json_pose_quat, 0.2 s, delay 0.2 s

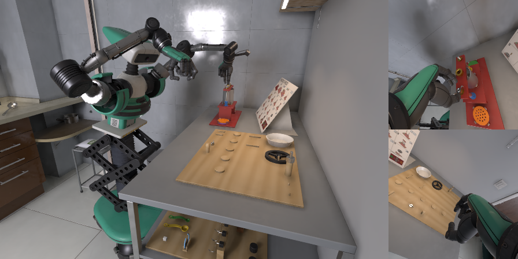R 471 -235 327, 6 0 -100, 100 1 6, 17, tips 17 24 106, 17 70 108, 6 43 74, -10 40 66, -21 39 59. L 547 325 257, 0 0 -100, 40 -92 0, 28, tips 15 -26 125, 24 -68 126, 7 -68 125, -10 -41 66, -21 -40 60. Base. Camera 781 -1035 447, -29 89 -35, 95 31 0
{"right": {"position": [0.471, -0.235, 0.327], "rotation": [0.020, 0.703, 0.711, 0.019], "gripper": 0.017, "thumb": [0.017, 0.024, 0.106], "index": [0.017, 0.070, 0.108], "middle": [0.006, 0.043, 0.074], "ring": [-0.010, 0.040, 0.066], "little": [-0.021, 0.039, 0.059]}, "left": {"position": [0.547, 0.325, 0.257], "rotation": [0.002, -0.979, -0.203, -0.002], "gripper": 0.028, "thumb": [0.015, -0.026, 0.125], "index": [0.024, -0.068, 0.126], "middle": [0.007, -0.068, 0.125], "ring": [-0.010, -0.041, 0.066], "little": [-0.021, -0.040, 0.060]}, "base": [0.000, 0.000, 0.000]}

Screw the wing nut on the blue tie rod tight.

{"right": {"index": [0.017, 0.069, 0.108]}, "left": {"position": [0.548, 0.323, 0.237], "rotation": [0.001, -0.987, -0.160, -0.003], "gripper": 0.011, "thumb": [0.015, -0.034, 0.125], "index": [0.024, -0.059, 0.126], "middle": [0.007, -0.059, 0.125], "little": [-0.022, -0.040, 0.059]}}
